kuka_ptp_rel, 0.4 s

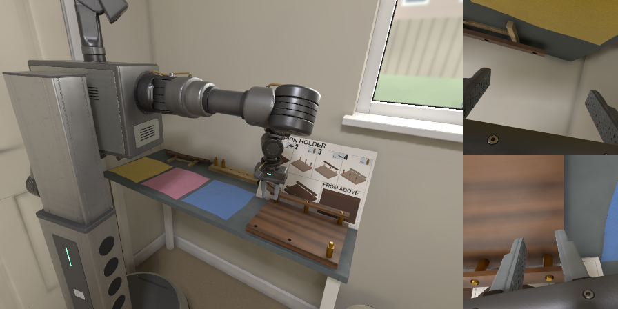R joints 81 107 -104 129 -65 -16 112, 225 -562 108, 12 -4 -99, 7 100 -3, 34. L joints -22 0 -9 139 1 -57 -1, 424 187 116, 85 -15 -50, 14 99 -5, 110. Torso joints 783. Base. Camera -560 -684 576, 88 31 -37, 35 -94 3

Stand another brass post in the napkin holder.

R: PTP_REL {A1 -1.75, A2 -15.80, A3 2.50, A4 6.55, A5 -5.46, A6 -5.56, A7 20.93}
